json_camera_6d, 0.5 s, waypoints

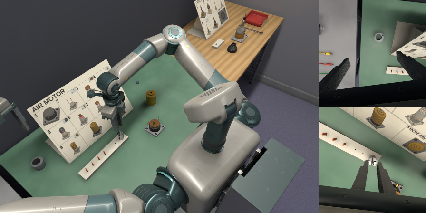R -190 88 1037, 0 67 74, 28 -72 64, 23. L -521 124 796, -1 67 74, 38 -69 62, 128. Camera 1802, 1 -67 -74
{"right": {"position": [-0.190, 0.088, 1.037], "rotation": [-0.961, -0.208, 0.181, 0.276, -0.715, 0.642], "gripper": 0.023}, "left": {"position": [-0.521, 0.124, 0.796], "rotation": [-0.923, -0.290, 0.253, 0.385, -0.685, 0.618], "gripper": 0.128}}

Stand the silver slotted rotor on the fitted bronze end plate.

{"right": {"position": [-0.190, 0.111, 1.061], "rotation": [-0.961, -0.208, 0.180, 0.276, -0.715, 0.643], "gripper": 0.023}, "left": {"position": [-0.521, 0.124, 0.797], "rotation": [-0.923, -0.290, 0.253, 0.385, -0.685, 0.618], "gripper": 0.128}}
